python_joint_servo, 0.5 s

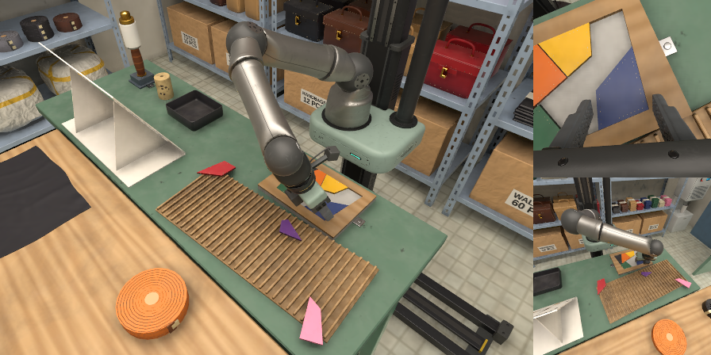R joints 27 63 77 97 -37 81 -104, 453 211 801, -43 15 -89, 31 95 0, 66. Torso joints 358. Base. Camera 959 547 1481, -50 -51 -70, -70 71 -2
arm.servo_j([0.470, 1.100, 1.349, 1.692, -0.637, 1.409, -1.813])
arm.gripper.move(0.066)
torso.move(0.358)
base.move(0.000, 0.000, 0.000)

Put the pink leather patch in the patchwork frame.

arm.servo_j([0.431, 1.053, 1.317, 1.558, -0.548, 1.285, -1.490])
arm.gripper.move(0.063)
torso.move(0.359)
